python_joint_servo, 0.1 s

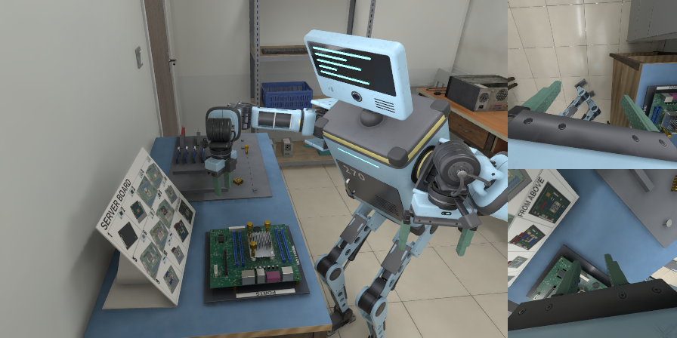R joints 129 39 -82 90 -85 102 118, 560 -223 139, 0 0 -100, -91 -41 0, 44. L joints 151 75 -87 118 113 -114 93, 380 379 225, -1 0 -100, 71 -71 -1, 110. Torso joints 332. Base. Camera 1043 647 751, -50 -72 -48, -82 58 -1
right.servo_j([2.248, 0.687, -1.432, 1.573, -1.479, 1.781, 2.052])
right.gripper.move(0.044)
left.servo_j([2.644, 1.311, -1.522, 2.062, 1.971, -1.986, 1.623])
left.gripper.move(0.110)
torso.move(0.332)
base.move(0.000, 0.000, 0.000)

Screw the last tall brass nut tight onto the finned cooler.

right.servo_j([2.258, 0.822, -1.439, 1.626, -1.472, 1.787, 1.832])
left.servo_j([2.645, 1.310, -1.521, 2.061, 1.972, -1.988, 1.624])
